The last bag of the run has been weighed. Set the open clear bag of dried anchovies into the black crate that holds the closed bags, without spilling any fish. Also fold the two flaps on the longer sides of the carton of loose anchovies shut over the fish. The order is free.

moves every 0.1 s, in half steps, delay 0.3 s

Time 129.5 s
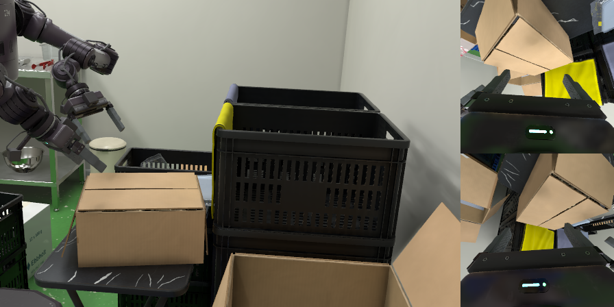C517 R425599538559571539436512576110e311548497 L418599604560571463562488577110e392558705

done
